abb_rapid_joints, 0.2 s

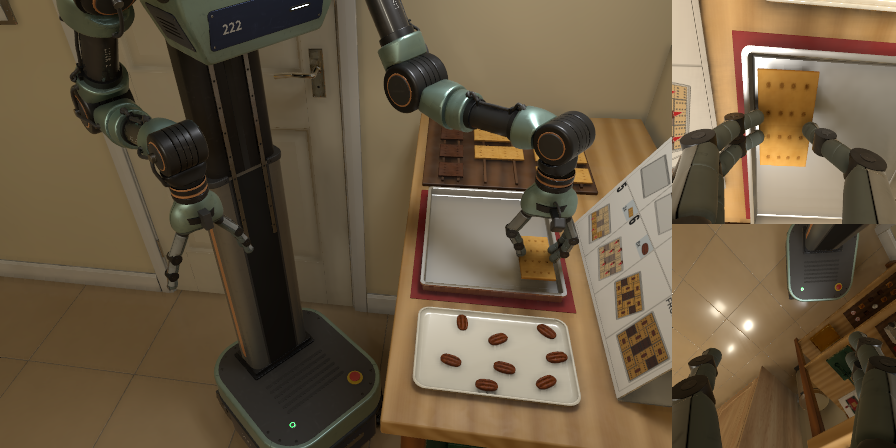R joints -40 2 141 1 -101 -89, 203 -238 98, 0 0 -100, 0 100 0, 126, tips 0 -75 146, 12 74 147, -12 74 147. L joints 27 0 70 0 -96 40, 559 241 59, 0 0 -100, -76 -65 0, 39, tips 0 28 146, 12 -28 147, -12 -28 147. Torso joints 916. Base. Camera 911 -482 728, -63 47 -62, 64 77 -6
T_ROB_R: MoveAbsJ [-40.4,1.7,141.4,1.2,-100.9,-88.7], vmax, fine, tool0;
T_ROB_R: g_MoveTo 126.1;
T_ROB_R: Set_thumb [0.0,-74.9,145.6];
T_ROB_R: Set_index [11.5,73.7,146.7];
T_ROB_R: Set_middle [-11.5,73.7,146.7];
T_ROB_L: MoveAbsJ [26.5,0.1,69.6,0.1,-96.1,40.4], vmax, fine, tool0;
T_ROB_L: g_MoveTo 38.9;
T_ROB_L: Set_thumb [0.0,27.7,145.7];
T_ROB_L: Set_index [11.5,-28.3,146.6];
T_ROB_L: Set_middle [-11.5,-28.3,146.6];
Set_torso [915.7];
Set_base [0.0,0.0,0.0];

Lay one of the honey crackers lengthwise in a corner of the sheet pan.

T_ROB_R: MoveAbsJ [-40.4,1.6,141.4,1.1,-100.9,-88.8], vmax, fine, tool0;
T_ROB_R: Set_index [11.5,73.6,146.8];
T_ROB_R: Set_middle [-11.5,73.6,146.8];
T_ROB_L: MoveAbsJ [26.4,0.2,69.8,0.2,-96.1,40.4], vmax, fine, tool0;
T_ROB_L: g_MoveTo 23.8;
T_ROB_L: Set_thumb [0.0,21.0,144.1];
T_ROB_L: Set_index [11.5,-22.9,145.3];
T_ROB_L: Set_middle [-11.5,-22.9,145.3];
Set_base [-0.6,-0.1,0.0];
